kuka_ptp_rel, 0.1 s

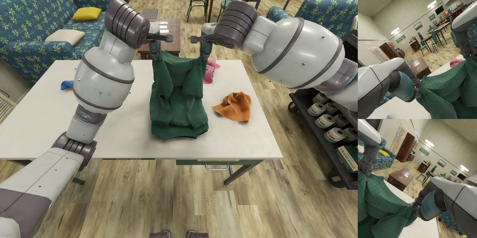R joints 91 45 -64 118 31 -80 63, 768 -110 1084, 30 2 -95, 95 4 30, 0, tips 21 46 154, 30 65 155, 6 64 155. L joints 65 21 -28 119 13 -96 33, 762 95 1088, 30 -2 -95, -95 4 -30, 0, tips 21 -47 154, 31 -64 155, 6 -62 154. Torso joints 472. Base. Head 0 55. Camera 193 0 1421, 57 0 -82, 0 -100 0

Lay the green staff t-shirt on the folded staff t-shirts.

R: PTP_REL {A1 -1.74, A2 0.96, A3 -0.33, A4 1.84, A5 -2.75, A6 1.17, A7 1.02}
L: PTP_REL {A1 -2.50, A2 0.81, A3 -0.16, A4 2.06, A5 -1.57, A6 2.08, A7 0.63}
L: GRIP(0.1)
